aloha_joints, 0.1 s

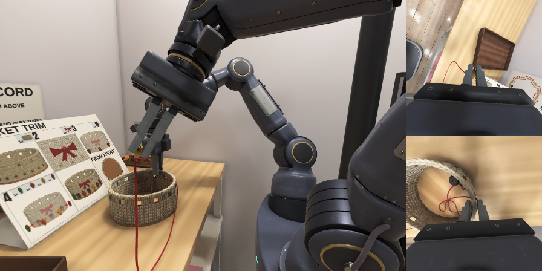R joints -15 38 6 81 -24 69 -148, 519 -97 87, 0 0 -100, -4 -100 0, 16. L joints -14 -11 14 109 -47 81 -34, 361 268 274, 38 39 -84, 80 33 51, 7. Torso joints 402. Base. Camera 213 520 347, 22 -95 -20, -97 -23 1
[-0.237, -0.186, 0.241, 1.908, -0.820, 1.421, -0.590, 0.06, -0.258, 0.671, 0.101, 1.413, -0.423, 1.213, -2.585, 0.15, 0.402, 0.000, 0.000, 0.000]

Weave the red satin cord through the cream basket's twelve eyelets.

[-0.231, -0.087, 0.242, 1.973, -0.751, 1.316, -0.414, 0.00, -0.267, 0.654, 0.106, 1.389, -0.417, 1.257, -2.585, 0.19, 0.402, 0.000, 0.000, 0.000]
